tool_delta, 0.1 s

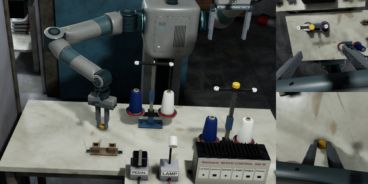R -126 1151 1639, 0 100 0, -94 0 35, 28. L 384 631 1553, 0 100 0, -100 0 -9, 128. Base. Camera 1169, 2 50 86, 100 -4 0

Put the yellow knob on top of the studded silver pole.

R500499478500500500472 L500500500 B500500500
